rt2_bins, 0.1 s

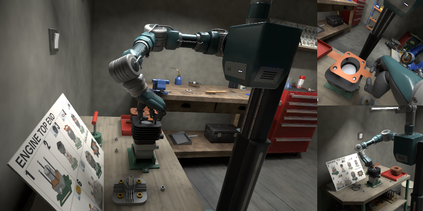R 432 55 1007, -1 -18 -98, -100 -1 2, 7, tips 18 30 107, 18 61 108, 6 43 69, -10 41 61, -21 40 55. Base. Camera 574 645 1265, -26 -92 -30, -97 23 12

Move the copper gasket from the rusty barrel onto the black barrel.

0 129 128 126 128 128 128 255 128 128 128 128 128 128 128 128 128 128 128 128 128 128 128 128 128 128
